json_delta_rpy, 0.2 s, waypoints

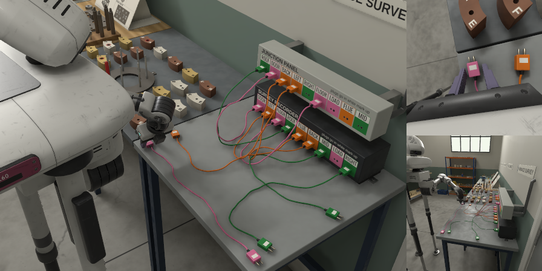R 554 233 17, 8 50 -86, 99 -16 0, 37. Base. Camera -122 -757 941, 54 58 -60, 73 -68 0

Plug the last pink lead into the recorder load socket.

{"arm": {"position": {"x": 0.1, "y": -0.1, "z": 0.3}, "grip": 0.03}, "base": {"forward": 0.2, "left": -0.1, "turn_left": 0.0}}
